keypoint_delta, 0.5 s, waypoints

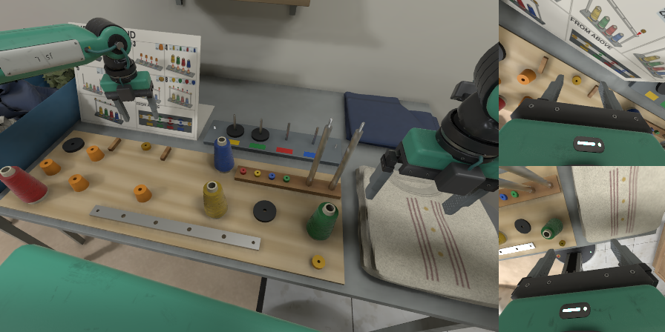R 264 321 204, 0 100 0, 97 0 -23, 110. L -307 430 547, 0 100 0, 99 0 16, 70. Base. Head 15 50. Camera 537, 1 77 64, 100 -1 0

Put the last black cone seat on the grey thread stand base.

R500500500 L313527477499500508503500490 B500500500 E499500
